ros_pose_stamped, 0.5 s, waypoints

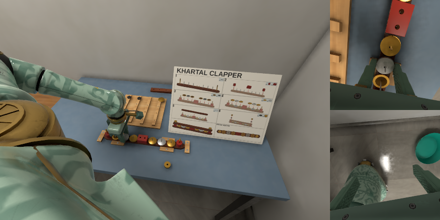R 47 -492 764, -1 0 -100, -72 -69 1, 110. L 268 446 848, 1 1 -100, -83 -56 -1, 35. Base. Head 43 46. Camera 117 56 1401, 51 48 -72, 68 -73 0
right_pose: {position: {x: 0.0475, y: -0.4925, z: 0.7644}, orientation: {x: 0.920, y: -0.392, z: -0.005, w: 0.001}}
right_gripper: {position: 0.1100}
left_pose: {position: {x: 0.2683, y: 0.4457, z: 0.8480}, orientation: {x: -0.884, y: 0.467, z: 0.000, w: 0.006}}
left_gripper: {position: 0.0349}
base: {forward: 0.0000, left: 0.0000, turn_left: 0.000}
head: {pan: 0.752, tilt: 0.798}

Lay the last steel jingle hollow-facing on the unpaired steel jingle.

right_pose: {position: {x: 0.0473, y: -0.4927, z: 0.7643}, orientation: {x: 0.920, y: -0.392, z: -0.005, w: 0.001}}
left_pose: {position: {x: 0.2680, y: 0.4455, z: 0.8487}, orientation: {x: -0.884, y: 0.467, z: -0.001, w: 0.007}}
left_gripper: {position: 0.0479}
base: {forward: -0.0003, left: -0.0004, turn_left: 0.000}
head: {pan: 0.750, tilt: 0.798}
